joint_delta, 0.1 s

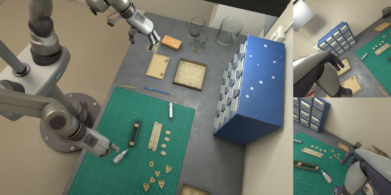R joints -15 33 104 -72 26 75, 621 -145 195, 0 5 -100, 100 -7 0, 37, tips 17 11 133, 26 91 132, 5 37 99, -11 31 89. L joints -8 14 106 -51 37 49, 544 303 287, -2 -1 -100, -98 -21 2, 67, tips 17 -9 137, 26 -93 138, 6 -93 138, -11 -31 88. Camera 843 -230 1010, -20 39 -90, 88 47 1

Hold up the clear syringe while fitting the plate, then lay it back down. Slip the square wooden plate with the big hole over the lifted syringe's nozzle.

R503565422491525567484t500512483i499488482m500500501r500500500 L498580434471505551481t500489500i499510500m500512500r500500500
